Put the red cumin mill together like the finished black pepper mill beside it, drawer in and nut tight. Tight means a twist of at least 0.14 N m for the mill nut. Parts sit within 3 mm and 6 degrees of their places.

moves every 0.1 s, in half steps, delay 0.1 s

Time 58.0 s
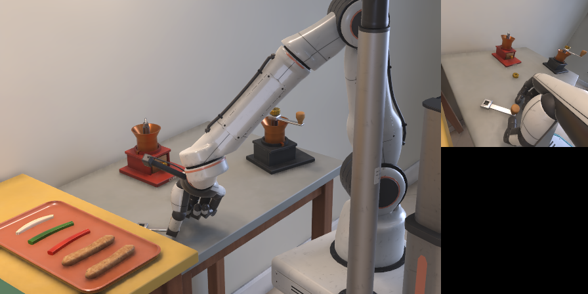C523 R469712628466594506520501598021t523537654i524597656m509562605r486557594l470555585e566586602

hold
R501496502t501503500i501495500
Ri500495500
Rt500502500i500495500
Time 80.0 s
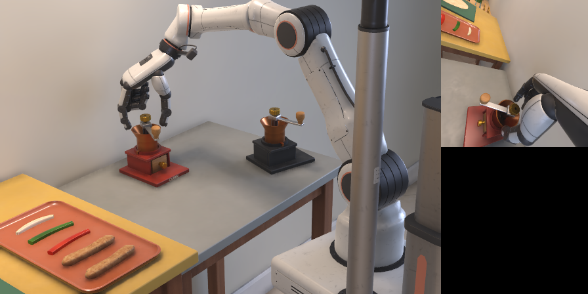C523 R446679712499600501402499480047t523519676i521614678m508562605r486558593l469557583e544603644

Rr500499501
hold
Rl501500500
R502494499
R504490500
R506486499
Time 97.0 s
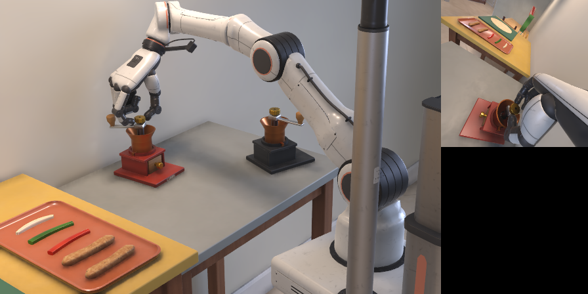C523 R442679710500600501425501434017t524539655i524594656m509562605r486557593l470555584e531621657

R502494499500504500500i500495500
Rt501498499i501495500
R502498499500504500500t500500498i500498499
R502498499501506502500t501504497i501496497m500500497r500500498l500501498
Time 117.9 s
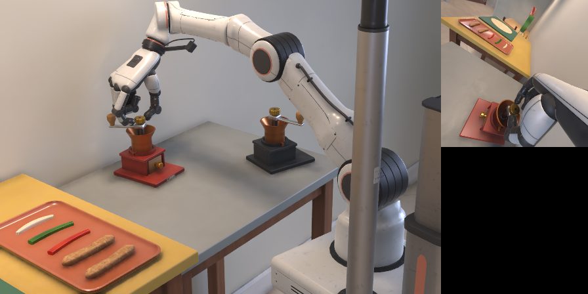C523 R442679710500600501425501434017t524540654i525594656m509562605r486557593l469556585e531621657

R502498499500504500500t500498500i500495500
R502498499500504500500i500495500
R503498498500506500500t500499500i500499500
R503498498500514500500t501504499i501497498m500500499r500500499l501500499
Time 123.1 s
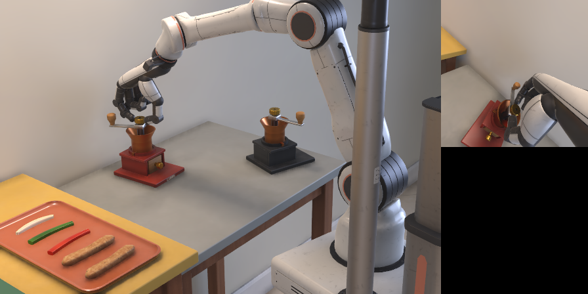C523 R443679710501600501414500551018t524539655i524594657m509562605r486558593l470556585e549594629

R501496502498448504500
R501498502497442502500
R501498502497434502500
R501498502497430502500
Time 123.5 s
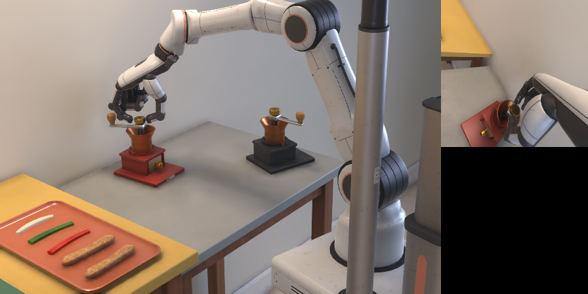C523 R443679710501600502401501512018t524539655i524594657m509562605r486557594l469556585e546597636

R500498500497424499500
R500500500497428499500
R500500500496436500500
R502500499495450499500
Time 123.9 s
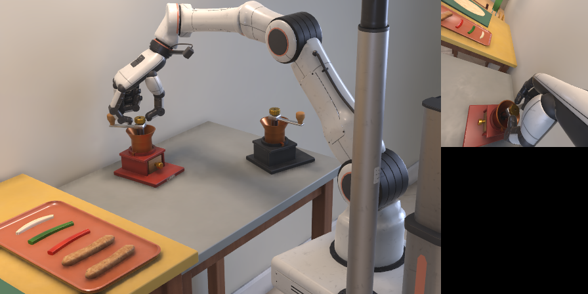C523 R442679710500600503409501459018t524539655i524594657m509562605r486557594l469556585e538609649

R502500499496466498500
R502500499497480499500
hold
hold
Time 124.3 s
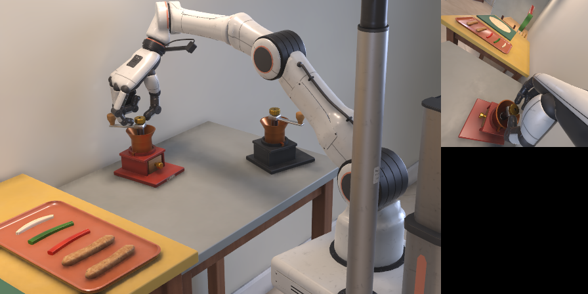C523 R442679710500600502424501435018t524539655i524594657m509562605r486557594l469556585e531620657

R503498498499500498500
hold
Rt501501500i500498500
Rt501505500i501495500
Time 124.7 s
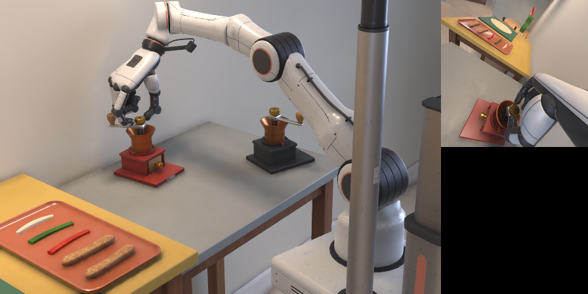C523 R442679710500600501425501434018t524539655i524594657m509562605r486557594l469556585e531621657

R503500501
Rt500499500i500495500
Ri500495500
Rt500501499i500497499r500500499l501500499
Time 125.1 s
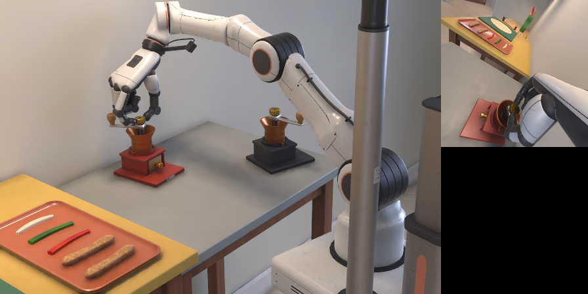C523 R442679710500600501425501434013t524541655i525590657m509562605r486557594l469556585e531621658

Rt501506498i501495497m500500496r500500496l501500496
Rt501510496i502492495
R504498500500508500500t501509497m500500495r500500496l501501496
R504496500500520500500t501510497i501490496m500500495r500500496l501501496
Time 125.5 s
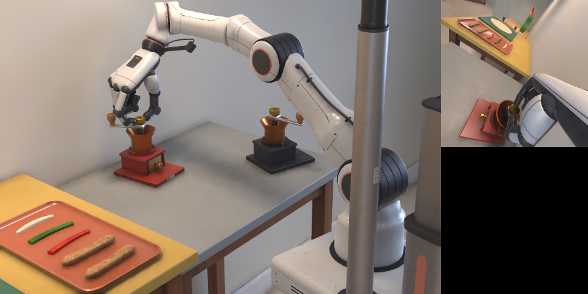C523 R442679710501600501425501434012t524542654i525588656m509562602r486557590l470556582e531621657

R504496500503536501500i501491497r500500496
R504496500503552501500m500500496r500501496l500501497
R504496500501566502500m500500496r500501496l500501497
R506496499502576503500
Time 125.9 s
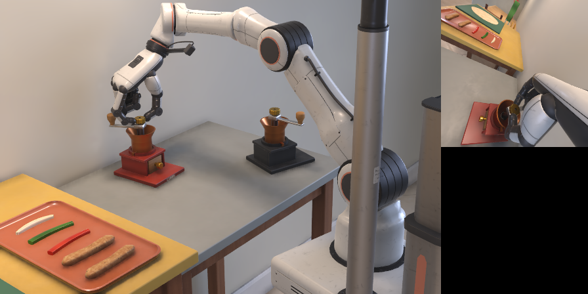C523 R442679710501600501413502450011t524542654i525588656m509562597r486557586l470557578e536611651

R506496499504576502500m500500496r500501496l500501497
R505496497504570502500
R505496497504564502500m500501497r499502498l500501498
R505496497503558501500
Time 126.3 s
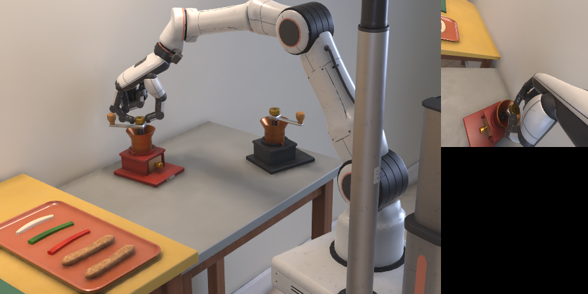C523 R443679710501600500400501508011t523542654i525588656m509562591r486558581l469558574e545599638

R504496495504554500500m500502498r499502499l500501499
R505498497504552500500
R505496497504550500500
R505496497502550499500
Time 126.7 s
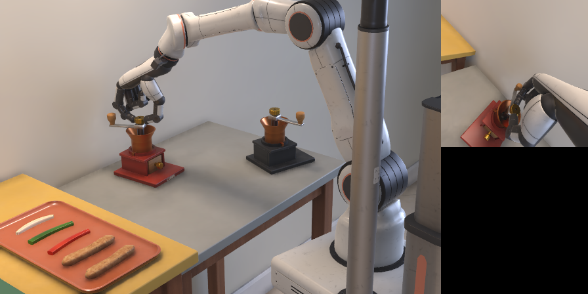C523 R443679710500600500412500548011t522543654i525588656m509564589r486560580l469560572e549594630

R504498495502548499500
R505498497503550498500
R505496497503554498500
R505496497502556499500
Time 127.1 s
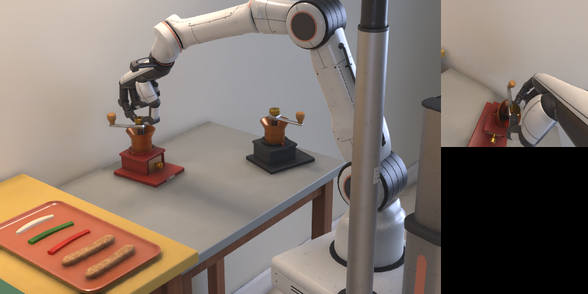C523 R443679710500600500435500576011t521544654i525588656m509564589r485560580l469560572e549593626

R505496497502564499500t506508497r500501499
R505498497503574498500
R508498498503574498500
R505498497502566499500
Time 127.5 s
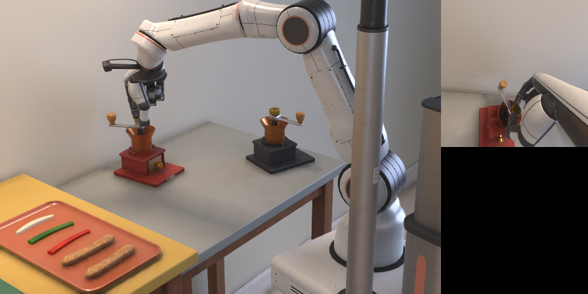C523 R443679709499600500477500597011t524544654i525589657m509564589r486561579l469560572e543595625

R501498495501554497500
R504498495500540496500
R504498495501526497500
R504498495
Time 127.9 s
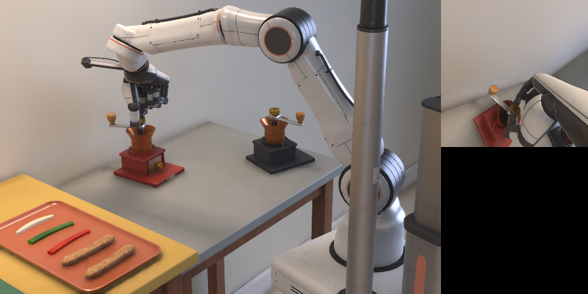C523 R443679709499600500517500599011t525544654i525589657m509564589r486561579l469560572e533600627

hold
hold
R502498496500510500500t502509497i502488495
R502498496500522500500t502511496i502486494
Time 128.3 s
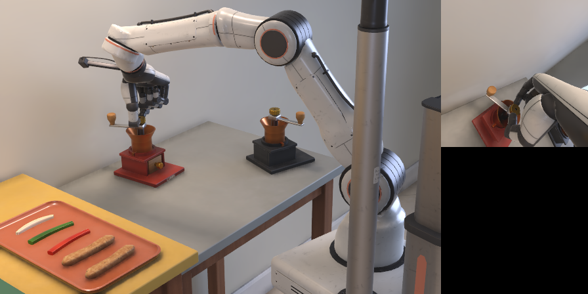C523 R443679709500600501522499598011t525544654i525589657m509564589r486561579l469560572e532601627

R502498496500534500500t502512496
R501498495500542500500
R501498495500546500500
R501498495499546498500
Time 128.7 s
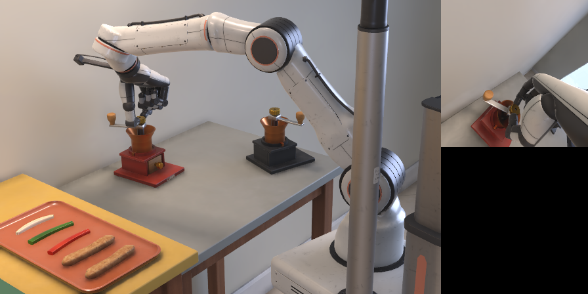C523 R443679709499600501543499590011t522544654i525588657m509564589r486561579l469560572e526606630

R501500495499540498500
R500500496500528500500
R498500497499516498500
hold
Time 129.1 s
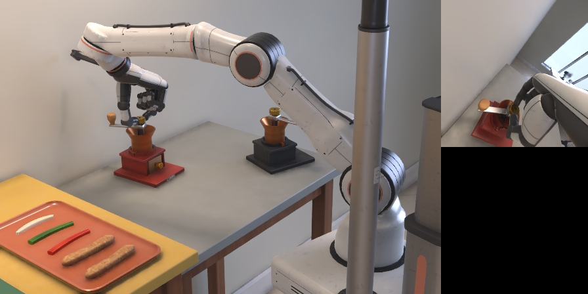C523 R444679709499600501566499575011t521544654i525588657m509564589r486561579l469560572e518615633

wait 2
Rt503506498i501493497
Rt499500500i500499500
Rt500499500i500501500
Rt500498500i500501500
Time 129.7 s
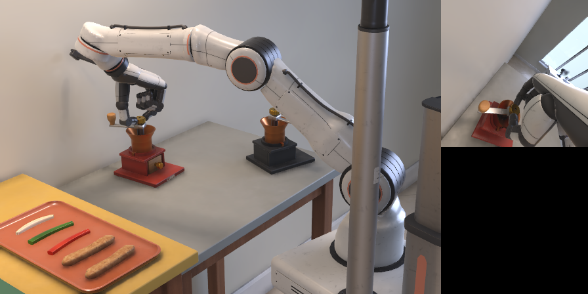C523 R443679709500600501568499573012t522544654i525589657m509564589r486561579l469560572e516617634

R502500496t501498500i500501500
Rt500497500i500502500
Rt500496500i499505499m500498506r500498505l501497503
Rt501497500i499505499m500499508l500498504
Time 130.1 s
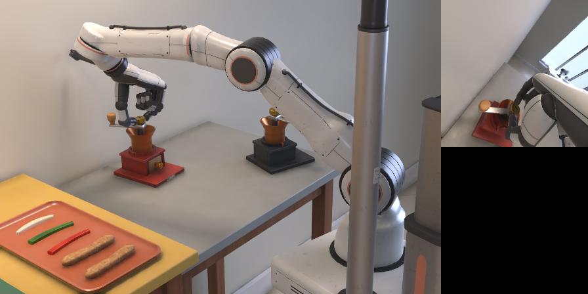C523 R443679709501600501568499573016t522541654i525592657m509564589r486561579l469560572e516617634

Rm500500508r500498510l501497508
Ri500501500m500500509r500498507l500499505
Ri500499500m500499508r500500505l501500503
Rr500500503l501500502
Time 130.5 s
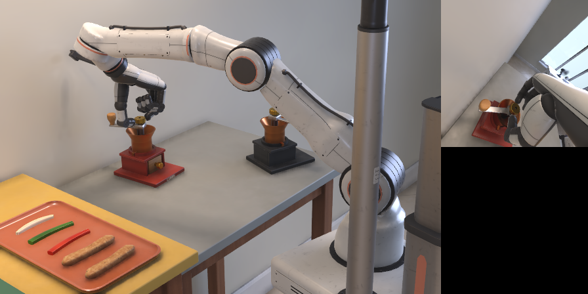C523 R443679709501600501568499573020t523538654i524597656m509563599r486558589l469556580e516617634

Rm500500503r500500503l501500502
Rl500500502
Rr500499502l500500502
R503498501501494502500
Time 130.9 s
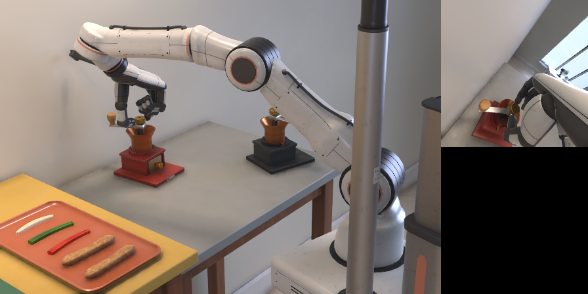C523 R443679709501600501568499573020t523538654i524596656m509562605r486558593l469556582e516617634

R505498501501482502500l501499502
R507496500499470503500
R505496501499456503500
R505496501501442502500
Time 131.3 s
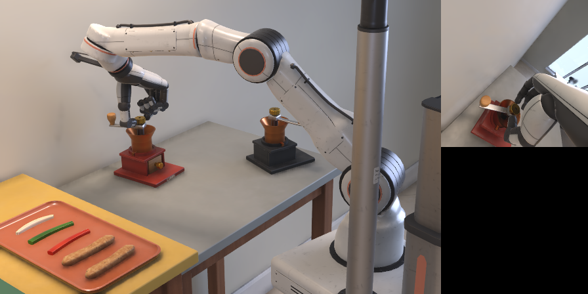C523 R443679709500600500555500584020t523538654i524596656m509562605r486557594l470555584e521612632

R504496500501434502500
R503494501501426502500
R503496501501424502500
R504496500500424504500
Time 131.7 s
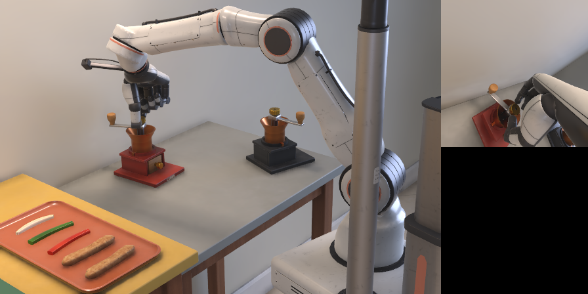C523 R443679709501600500505500600020t523538654i524596656m509562605r486557594l470555585e534600627

R503496501500426504500
R504494502500430504500
R504496502500438504500
R504494502500450504500
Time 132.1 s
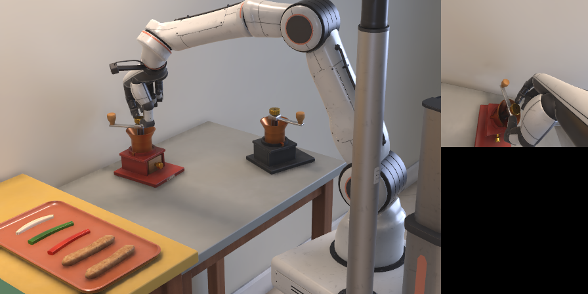C523 R443679709501600501453500588020t523538654i524596656m509562605r486557594l470555585e545594625

R503496501500464504500
R503496501499478503500
R503496501499490503500
hold
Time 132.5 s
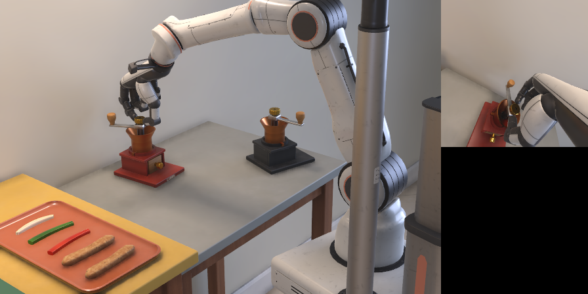C523 R443679710500600501434499575020t523538654i524596656m509562605r486557594l470555585e549593626

hold
hold
Rt501504500i501495500
hold
Ri501495500
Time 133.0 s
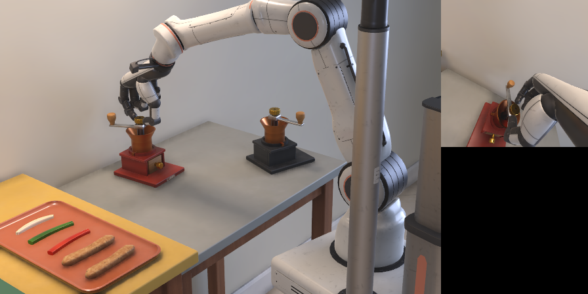C523 R443679710499600501433498574019t523538654i524596656m509562605r486557594l470555585e549593626

Rt500502500i500495500
Ri500495500
Rt500498500i500499500
Rt500501499i500497498m500500498r500500498l500500499
Rt501506498i501493497m500499495r500500496l501500496
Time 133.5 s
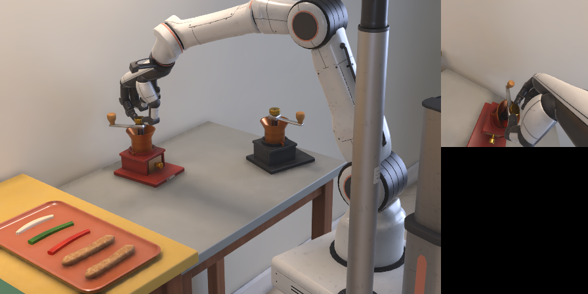C523 R443679710499600501433498574013t524541654i525590657m509562605r486557594l470555585e549593626

Rt501508497i502491496r500500496
Rm500500495r500500496l501501496
Rt501508497i502490496m500500495r500500496l501501496
Rt501508498r500500496
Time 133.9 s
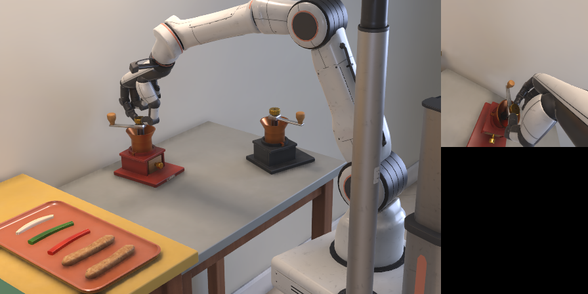C523 R443679710499600501433498574010t524543653i525589656m509562599r486557589l470556580e549593626

Rm500500496r500501496l500501497
Rm500500496r500501496l500501497
Rm500500496r500501496l500501497
R503498498500506500500m500501496r499501497l500501497
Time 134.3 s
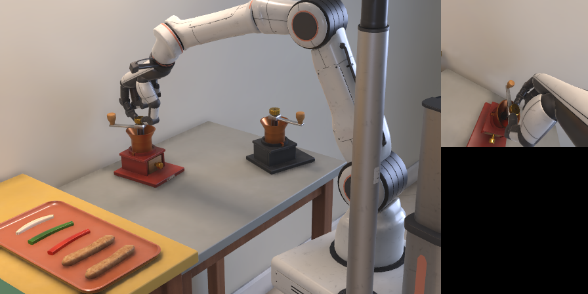C523 R443679710499600501433498574010t525544654i525588656m509561593r486557584l470557575e549593626

R503498498500518500500
R503498498500534500500m500502498r499502498l500501498
R505498497500548500500
R505498497500560500500
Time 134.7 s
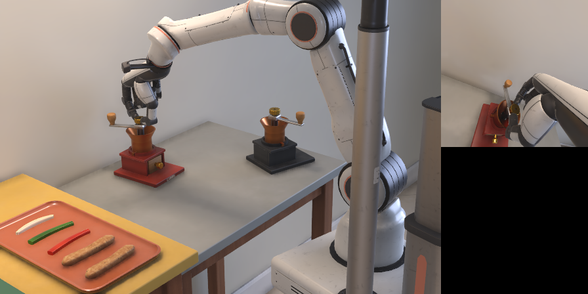C523 R443679710499600500448499585011t522544654i526589656m509563590r486559581l469559573e548593625

R505498497501572497500t504508497m500501499r500502499l500501500
R501498495501576497500
R499498494502566499500
R500498496502554499500
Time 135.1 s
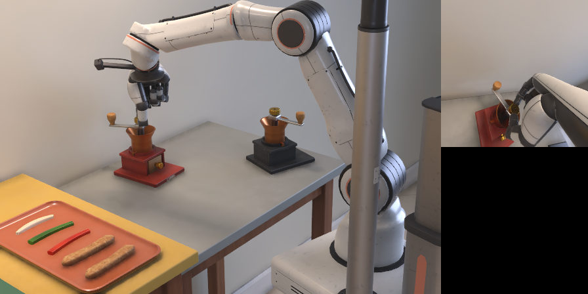C523 R444679710498600500496500600011t522544654i526588656m509564589r486561580l469560572e541596625

R501498497501540497500
R499498498501526497500
R499498498501512497500
hold
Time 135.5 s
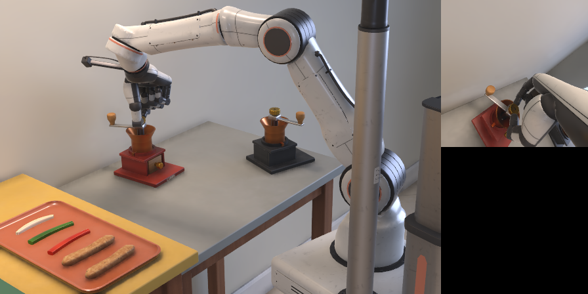C523 R444679709498600501522500598011t520544654i526588656m509564589r486561580l469560572e534600627

Rt507508497
hold
R499498498500506500500t507512496i501488495
R499498498500516500500
R498498497500528500500t508513495
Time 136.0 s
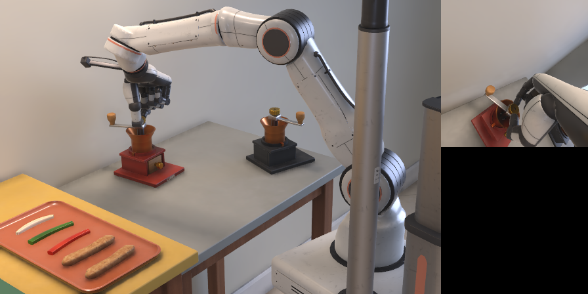C523 R444679709499600501523500597011t521544654i525588656m509564589r486561580l469560572e533601627

R498498497499538498500i502488495
R498498497499546498500
R500498496499548498500
R501498497501544497500
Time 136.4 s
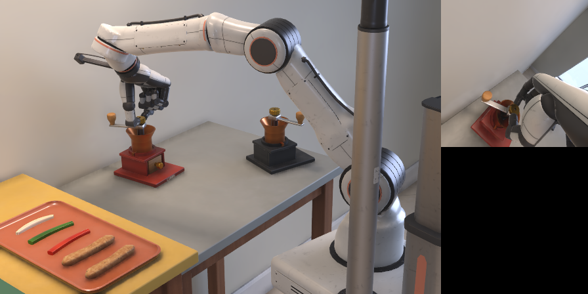C523 R444679709499600501547500588011t523544654i525588656m509564589r486561580l469560572e525607630

R497500499502534499500
R498500501500520500500
R500498500
R502498499499504498500
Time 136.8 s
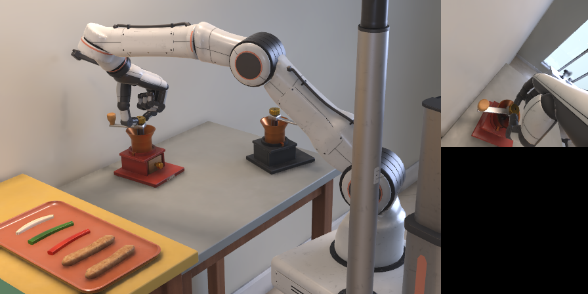C523 R444679709499600502567500574011t523544654i525588656m509564589r486561580l469560572e518615633

hold
hold
Rt502507498i501493498
Rt500500501i500499500
Rt500499500i500501500
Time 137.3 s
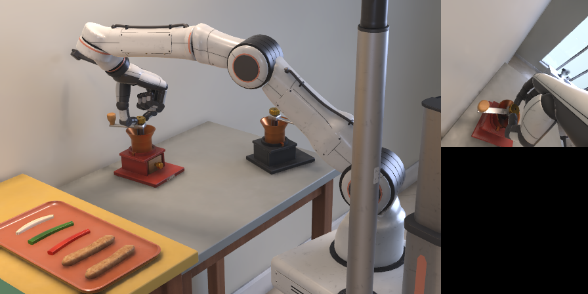C523 R444679709500600501568499573012t524543654i525588657m509564589r486561580l469560572e517616634

R502500499t500498499i500501499
Rt501498499i500502499
Rt500497500
Rt500496500i499506500m500498506r500499502l501497503
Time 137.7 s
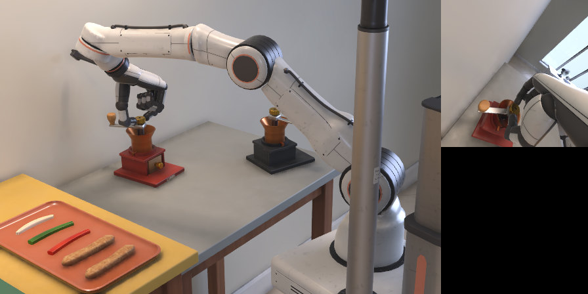C523 R444679709500600501568499573015t524541654i525591656m509564589r486561580l469560572e517616634

Rt500497501m500497510r500497509l500498504
Rm500497511r500499507l501497508
Ri500500501m500500509r500499504l501499505
Ri500499500m500501506r500500503
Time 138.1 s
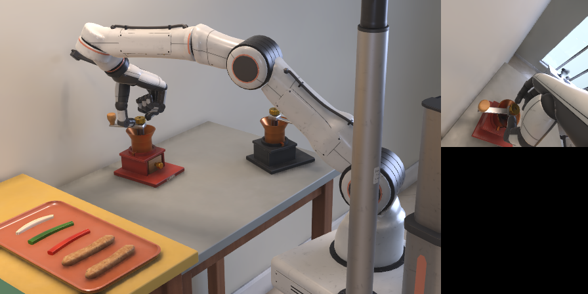C523 R443679709500600501568499573020t524537655i524596656m509561600r486559587l469556579e517616634

Rl500500502
Rm500500502r500500503l500500502
Rr500500503l500500502
Rr500500503l501500502
